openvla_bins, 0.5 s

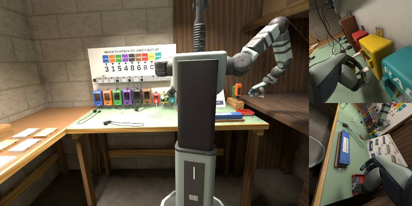R 706 -35 1083, 5 97 25, -74 -14 66, 14, tips 14 21 90, 14 58 91, 5 37 62, -9 33 55. L 94 -10 1541, 3 72 69, 100 0 -4, 3, tips 15 -28 91, 16 -48 92, 6 -38 52, -8 -36 47. Base. Camera 447, -5 -97 -25

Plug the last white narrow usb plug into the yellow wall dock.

128 128 128 128 128 128 45 128 128 128 128 128 128 128 128 128 128 128 128 127 129 129 128 128 130 1 128 128 128 128 128 128 128 128 128 128 128 128 128 128 128
